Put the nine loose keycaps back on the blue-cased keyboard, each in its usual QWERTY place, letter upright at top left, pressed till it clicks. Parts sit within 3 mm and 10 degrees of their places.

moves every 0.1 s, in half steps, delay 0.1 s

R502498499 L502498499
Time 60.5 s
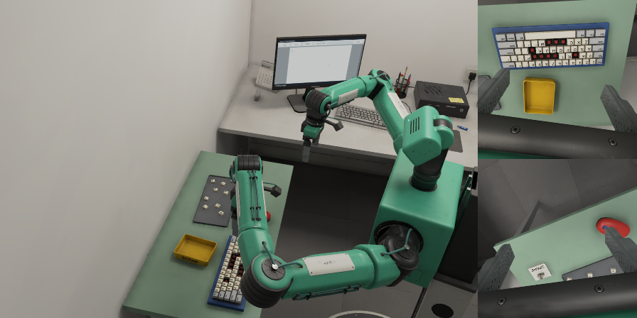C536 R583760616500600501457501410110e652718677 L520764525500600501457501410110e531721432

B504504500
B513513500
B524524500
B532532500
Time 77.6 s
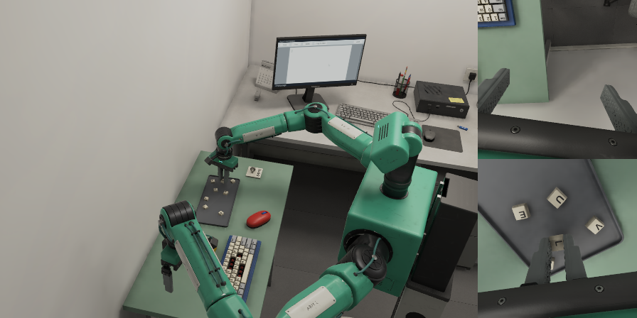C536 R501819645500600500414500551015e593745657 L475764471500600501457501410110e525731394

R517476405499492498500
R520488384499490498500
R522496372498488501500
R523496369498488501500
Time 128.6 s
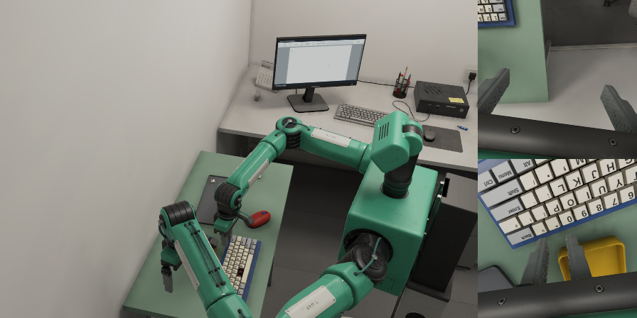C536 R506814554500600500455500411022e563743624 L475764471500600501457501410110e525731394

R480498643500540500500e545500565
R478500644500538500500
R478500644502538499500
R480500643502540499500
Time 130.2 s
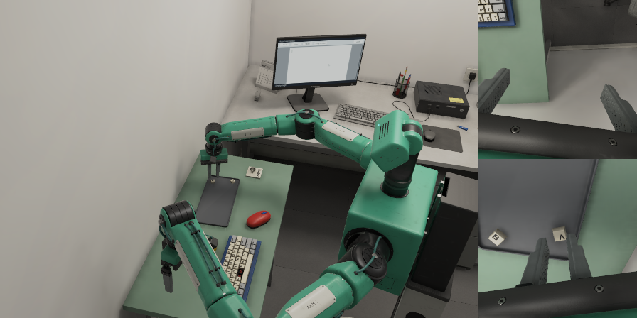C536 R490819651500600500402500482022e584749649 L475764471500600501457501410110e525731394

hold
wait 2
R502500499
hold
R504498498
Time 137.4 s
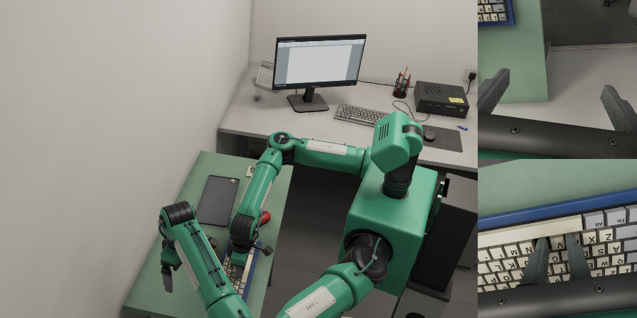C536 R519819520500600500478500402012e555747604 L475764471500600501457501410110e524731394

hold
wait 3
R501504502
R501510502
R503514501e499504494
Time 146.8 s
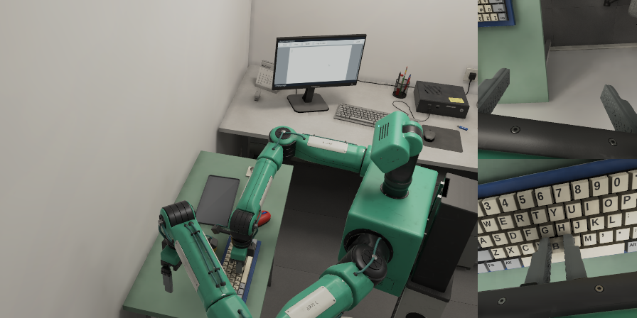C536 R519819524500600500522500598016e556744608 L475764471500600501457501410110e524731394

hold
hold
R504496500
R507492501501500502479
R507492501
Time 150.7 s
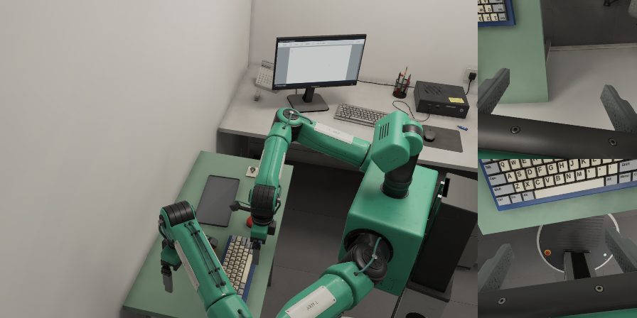C536 R533788518500600500522500598110e558725608 L475764471500600501457501410110e524731394

hold
hold
hold
hold
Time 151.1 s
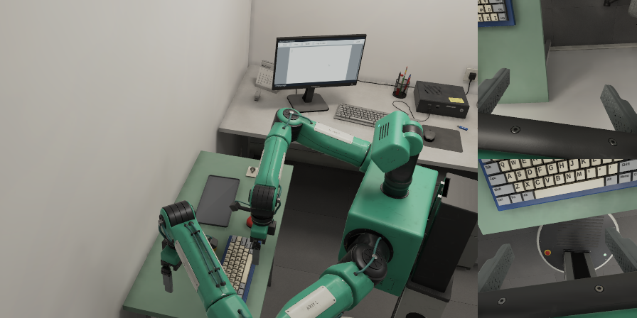C536 R533788518500600500522500598110e558725608 L475764471500600501457501410110e524731394

done
